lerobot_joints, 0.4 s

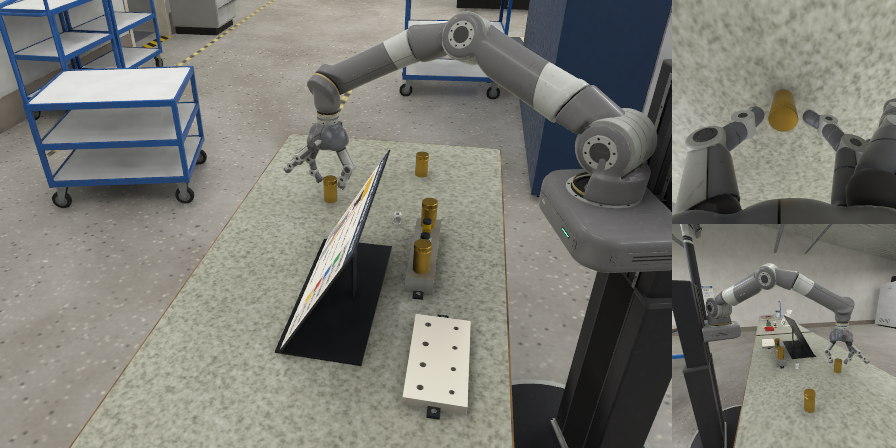R joints 51 63 25 60 -46 73 -13, 617 -449 72, 0 0 -100, 83 -56 0, 53, tips 0 -40 176, 30 125 157, 0 37 178, -30 125 157. Torso joints 856. Base. Camera 652 1032 854, -3 -84 -54, -100 5 -2
{"j1.pos": 51.1, "j2.pos": 63.4, "j3.pos": 25.0, "j4.pos": 59.7, "j5.pos": -45.8, "j6.pos": 72.7, "j7.pos": -13.0, "grip.pos": 35, "thumb_x.pos": 0.0, "thumb_y.pos": -39.5, "thumb_z.pos": 175.8, "index_x.pos": 30.3, "index_y.pos": 124.9, "index_z.pos": 156.6, "middle_x.pos": 0.0, "middle_y.pos": 36.8, "middle_z.pos": 177.9, "ring_x.pos": -30.3, "ring_y.pos": 124.8, "ring_z.pos": 156.8, "t1.pos": 856.1, "forward.pos": 0.0, "left.pos": 0.0, "turn_left.pos": 0.0}

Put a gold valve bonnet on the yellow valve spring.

{"j1.pos": 51.1, "j2.pos": 63.4, "j3.pos": 25.0, "j4.pos": 59.8, "j5.pos": -45.8, "j6.pos": 72.7, "j7.pos": -12.9, "grip.pos": 28, "thumb_x.pos": 0.0, "thumb_y.pos": -34.5, "thumb_z.pos": 175.8, "index_x.pos": 30.3, "index_y.pos": 125.0, "index_z.pos": 156.5, "middle_x.pos": 0.0, "middle_y.pos": 31.8, "middle_z.pos": 177.9, "ring_x.pos": -30.3, "ring_y.pos": 125.3, "ring_z.pos": 156.7, "t1.pos": 856.1, "forward.pos": -0.2, "left.pos": 0.0, "turn_left.pos": 0.0}
